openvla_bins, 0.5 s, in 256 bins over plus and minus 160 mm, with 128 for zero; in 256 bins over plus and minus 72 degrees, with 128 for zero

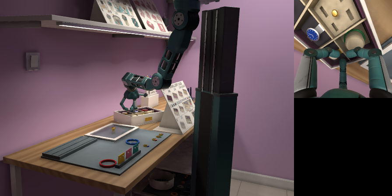R -112 84 1860, -13 94 33, -42 25 -87, 18, tips 0 -17 136, 15 9 136, -15 9 136. Base. Camera 489, 2 -98 -17

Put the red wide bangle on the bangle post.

125 112 60 128 103 122 34 128 128 128 128 128 128 128 128 128 128 128 128
